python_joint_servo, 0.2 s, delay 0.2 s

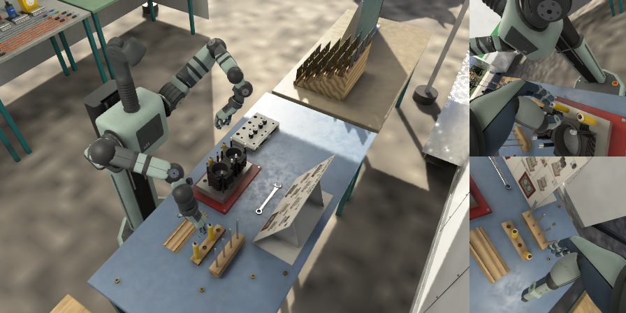R joints 141 21 29 86 47 -45 -41, 514 -227 272, -49 -7 -87, 85 19 -49, 81, tips 13 -11 103, 17 89 104, 3 89 105, -10 90 102. L joints 157 58 37 116 67 -66 -152, 323 261 283, -2 0 -100, 50 87 -1, 28, tips 13 -19 104, 19 -60 106, 5 -60 105, -8 -34 55. Torso joints 722. Base. Camera 1061 -746 1428, -38 56 -74, 84 55 -1
right.servo_j([2.467, 0.362, 0.501, 1.493, 0.819, -0.788, -0.714])
right.gripper.move(0.081)
right.move_thumb(0.013, -0.011, 0.103)
right.move_index(0.017, 0.089, 0.104)
right.move_middle(0.003, 0.089, 0.105)
right.move_ring(-0.010, 0.090, 0.102)
left.servo_j([2.733, 1.018, 0.644, 2.020, 1.170, -1.147, -2.656])
left.gripper.move(0.028)
left.move_thumb(0.013, -0.019, 0.104)
left.move_index(0.019, -0.060, 0.106)
left.move_middle(0.005, -0.060, 0.105)
left.move_ring(-0.008, -0.034, 0.055)
torso.move(0.722)
base.move(0.000, 0.000, 0.000)

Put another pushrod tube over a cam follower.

right.servo_j([2.450, 0.558, 0.541, 1.710, 0.653, -0.484, -0.849])
right.move_thumb(0.013, -0.010, 0.104)
right.move_middle(0.003, 0.089, 0.106)
right.move_ring(-0.010, 0.089, 0.102)
left.servo_j([2.731, 1.018, 0.643, 2.020, 1.169, -1.146, -2.657])
